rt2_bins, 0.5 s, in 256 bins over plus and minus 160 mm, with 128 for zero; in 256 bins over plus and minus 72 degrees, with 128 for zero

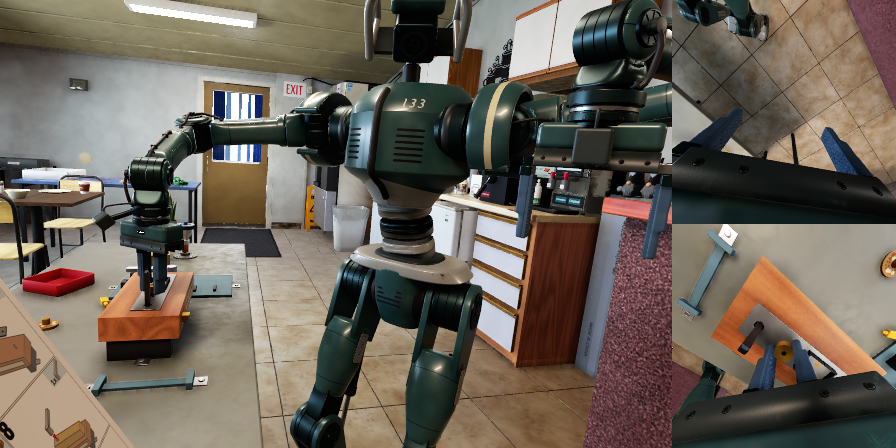R 471 -266 106, 0 0 -100, 25 -97 0, 23. L 327 392 301, 0 0 -100, 0 100 0, 110. Base. Camera 843 443 373, -78 -60 -17, -61 79 7

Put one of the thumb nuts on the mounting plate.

0 128 128 128 128 128 50 254 128 128 128 128 128 128 0 128 128 128
